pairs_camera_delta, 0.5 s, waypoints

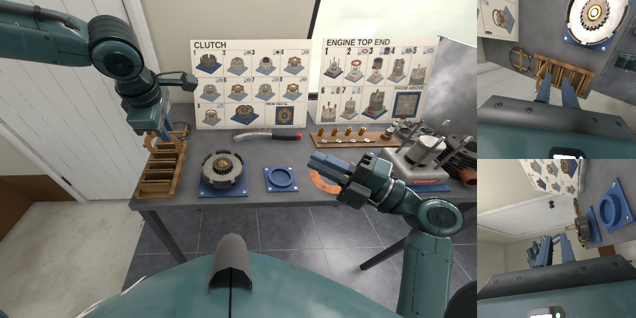R 171 4 412, -78 -45 43, -1 70 72, 16. L -172 -64 446, -1 42 91, 3 91 -42, 20. Base. Camera 434, 0 -70 -72

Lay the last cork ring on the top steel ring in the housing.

R: position x=+0 y=+0 z=+0 rotation rx=+0.5 ry=-0.2 rz=-0.3 | L: position x=-53 y=-34 z=+49 rotation rx=-19.8 ry=+0.8 rz=-0.1 | base forward=+1 left=+1 turn_left=+0.0
